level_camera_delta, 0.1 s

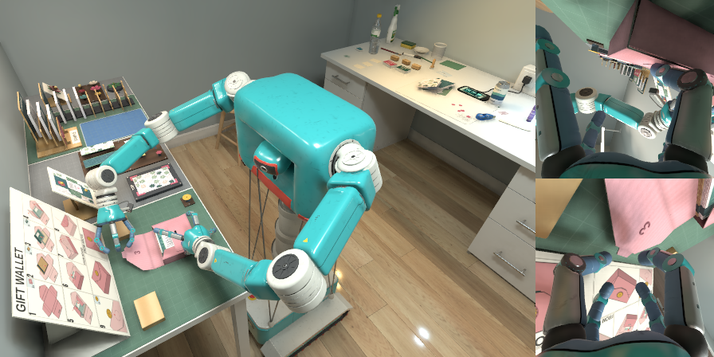R -455 826 632, 23 74 -63, 42 -66 -62, 45, tips 0 -29 124, 30 0 123, 0 29 123, -29 0 123. L -253 806 684, -54 36 76, -21 82 -53, 80, tips 0 46 123, 92 0 112, 0 -47 123, -96 0 109. Base. Camera 881, 0 66 75, 100 0 0

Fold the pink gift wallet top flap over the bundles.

R505515497495485503501i500500500m500500500r500500500 L500503499500500500509t500508501i503500497m500500500r500500500 B500500500
